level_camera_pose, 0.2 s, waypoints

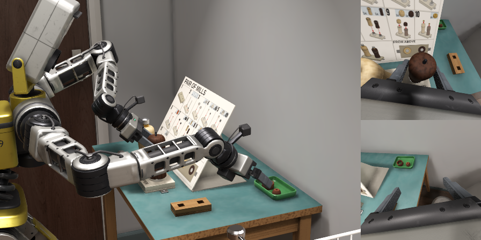R 171 620 1397, 55 66 51, 68 0 -73, 110. L -92 639 1694, 75 66 1, 1 0 -100, 62. Base. Camera 773, -1 31 95, 100 2 0
R543655599555566551568500427110 L477660674575566501501500400062 B500500500

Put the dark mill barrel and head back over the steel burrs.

L477660674575566501501500400076
